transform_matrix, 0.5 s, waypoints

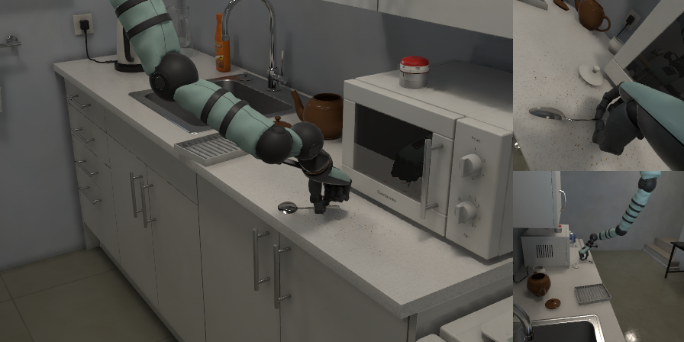R 270 368 8, 0 0 -100, -42 91 0, 0, tips 15 41 107, 21 52 108, 5 45 63, -12 43 56, -28 40 51. Base. Camera 1396 -469 686, -80 47 -38, 52 86 -2
matrix: -0.910 -0.415 0.002 0.270 -0.415 0.910 -0.003 0.368 -0.001 -0.003 -1.000 0.008; gripper: 0.000; thumb: 0.015 0.041 0.107; index: 0.021 0.052 0.108; middle: 0.005 0.045 0.063; ring: -0.012 0.043 0.056; little: -0.028 0.040 0.051
base: 0.000 0.000 0.000

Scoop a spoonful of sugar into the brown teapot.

matrix: -0.909 -0.416 0.003 0.270 -0.416 0.909 -0.002 0.368 -0.002 -0.003 -1.000 0.019; thumb: 0.017 0.050 0.102; index: 0.020 0.043 0.103; little: -0.027 0.040 0.051
